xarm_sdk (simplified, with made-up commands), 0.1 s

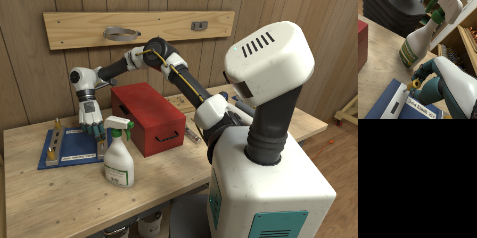R 423 -406 112, -9 -2 -100, -31 95 1, 12, tips 15 32 124, 24 60 125, 6 58 125, -11 43 56, -22 42 51. Base. Camera 218 334 666, -10 -84 -53, -99 6 8
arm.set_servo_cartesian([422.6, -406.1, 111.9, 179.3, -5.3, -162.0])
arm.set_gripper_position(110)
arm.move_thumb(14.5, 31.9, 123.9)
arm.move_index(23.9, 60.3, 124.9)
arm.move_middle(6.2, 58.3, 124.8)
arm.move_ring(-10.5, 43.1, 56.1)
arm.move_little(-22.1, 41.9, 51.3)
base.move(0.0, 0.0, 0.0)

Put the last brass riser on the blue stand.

arm.set_servo_cartesian([422.4, -405.7, 93.8, 179.3, -5.3, -162.0])
arm.set_gripper_position(0)
arm.move_thumb(16.8, 51.4, 117.1)
arm.move_index(21.9, 48.8, 120.7)
arm.move_middle(5.7, 50.6, 121.2)
arm.move_ring(-10.8, 43.4, 56.0)
arm.move_little(-21.7, 41.9, 51.3)
